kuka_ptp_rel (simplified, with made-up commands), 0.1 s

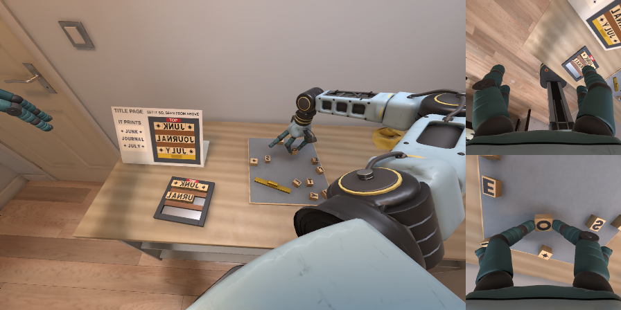R joints 45 96 -67 96 92 -69 -70, 363 -542 72, 0 -1 -100, 33 95 -1, 22, tips 19 -18 130, 19 19 132, -19 94 114, -19 -94 114. L joints 128 18 -122 55 -51 97 -61, 564 169 381, 0 0 -100, 0 -100 0, 112, tips 19 66 131, 19 -66 131, -19 -66 131, -19 66 131. Torso joints 705. Base. Head -36 50. Camera 116 -47 601, 52 -38 -77, -59 -81 0

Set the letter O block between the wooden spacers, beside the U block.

R: PTP_REL {A1 -0.08, A2 -1.16, A3 0.66, A4 3.24, A5 -1.81, A6 -0.84, A7 1.31}
R: GRIP(6.8)
L: PTP_REL {A1 -0.03, A2 -0.04, A3 0.00, A4 -0.06, A5 0.00, A6 0.01, A7 -0.01}
